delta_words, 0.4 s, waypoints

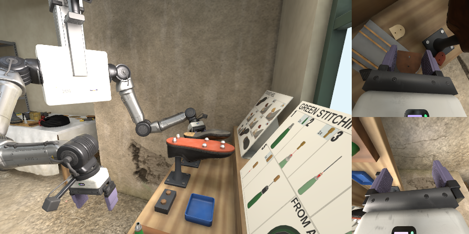R -237 355 405, 12 99 8, -98 10 19, 94. L 158 349 926, 34 71 -61, -88 1 -48, 58. Base. Camera 456, 0 23 97, 100 0 0

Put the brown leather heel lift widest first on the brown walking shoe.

R right 0 L left 47 up 125 near 61 ccw 29 close 10 B500500500
